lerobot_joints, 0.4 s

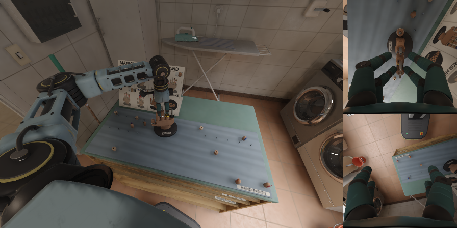R joints 0 133 35 114 -37 96 131, 333 -241 456, 0 0 -100, 0 100 0, 112, tips 19 -66 131, 19 66 131, -19 66 131, -19 -66 131. L joints 75 60 -75 104 -97 93 79, 472 276 179, 0 0 -100, 81 59 0, 32, tips 19 24 131, 19 -24 131, -19 -14 133, -19 16 133. Torso joints 754. Base. Head 29 49. Camera 122 38 632, 58 31 -75, 48 -88 0
{"right_j1.pos": 0.1, "right_j2.pos": 133.2, "right_j3.pos": 34.8, "right_j4.pos": 113.7, "right_j5.pos": -36.9, "right_j6.pos": 96.1, "right_j7.pos": 130.9, "right_grip.pos": 100, "right_thumb_x.pos": 18.6, "right_thumb_y.pos": -65.9, "right_thumb_z.pos": 131.2, "right_index_x.pos": 18.6, "right_index_y.pos": 65.7, "right_index_z.pos": 131.2, "right_middle_x.pos": -18.6, "right_middle_y.pos": 65.7, "right_middle_z.pos": 131.2, "right_ring_x.pos": -18.6, "right_ring_y.pos": -65.7, "right_ring_z.pos": 131.2, "left_j1.pos": 74.8, "left_j2.pos": 60.4, "left_j3.pos": -75.4, "left_j4.pos": 104.0, "left_j5.pos": -97.1, "left_j6.pos": 92.7, "left_j7.pos": 78.8, "left_grip.pos": 29, "left_thumb_x.pos": 18.6, "left_thumb_y.pos": 24.0, "left_thumb_z.pos": 131.3, "left_index_x.pos": 18.6, "left_index_y.pos": -24.2, "left_index_z.pos": 131.3, "left_middle_x.pos": -18.6, "left_middle_y.pos": -13.9, "left_middle_z.pos": 133.1, "left_ring_x.pos": -18.6, "left_ring_y.pos": 15.7, "left_ring_z.pos": 133.5, "t1.pos": 754.4, "forward.pos": 0.0, "left.pos": 0.0, "turn_left.pos": 0.0, "pan.pos": 28.6, "tilt.pos": 48.8}

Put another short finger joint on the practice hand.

{"right_j1.pos": 0.1, "right_j2.pos": 133.2, "right_j3.pos": 34.8, "right_j4.pos": 113.7, "right_j5.pos": -36.9, "right_j6.pos": 96.1, "right_j7.pos": 130.9, "right_grip.pos": 100, "right_thumb_x.pos": 18.6, "right_thumb_y.pos": -65.8, "right_thumb_z.pos": 131.2, "right_index_x.pos": 18.6, "right_index_y.pos": 65.7, "right_index_z.pos": 131.2, "right_middle_x.pos": -18.6, "right_middle_y.pos": 65.7, "right_middle_z.pos": 131.2, "right_ring_x.pos": -18.6, "right_ring_y.pos": -65.7, "right_ring_z.pos": 131.2, "left_j1.pos": 72.6, "left_j2.pos": 60.3, "left_j3.pos": -77.0, "left_j4.pos": 103.5, "left_j5.pos": -99.0, "left_j6.pos": 89.3, "left_j7.pos": 78.6, "left_grip.pos": 29, "left_thumb_x.pos": 18.6, "left_thumb_y.pos": 24.6, "left_thumb_z.pos": 131.3, "left_index_x.pos": 18.6, "left_index_y.pos": -24.1, "left_index_z.pos": 131.3, "left_middle_x.pos": -18.6, "left_middle_y.pos": -4.6, "left_middle_z.pos": 130.2, "left_ring_x.pos": -18.6, "left_ring_y.pos": 6.5, "left_ring_z.pos": 130.7, "t1.pos": 754.2, "forward.pos": -0.1, "left.pos": 0.0, "turn_left.pos": 0.0, "pan.pos": 28.5, "tilt.pos": 48.8}
